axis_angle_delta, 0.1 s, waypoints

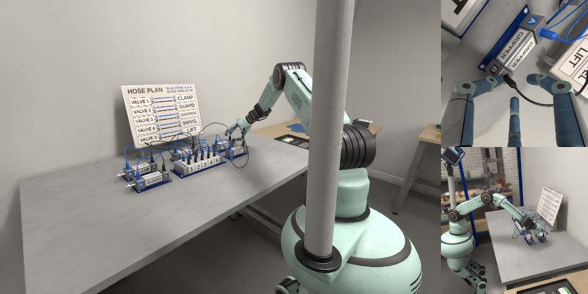R 667 -277 928, 65 29 -71, 68 19 70, 47, tips 0 -30 146, 28 16 147, -27 16 147. Base. Camera -211 590 1321, 70 -62 -36, -66 -75 3

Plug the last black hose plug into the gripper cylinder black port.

position: 0.0 0.0 -0.1; rotation: 0.07 0.98 -0.17 0.1; gripper: 7.9; thumb: 0.0 -2.0 0.0; index: 1.2 0.6 0.0; middle: -1.3 0.7 0.0
base: 0.0 0.1 0.0
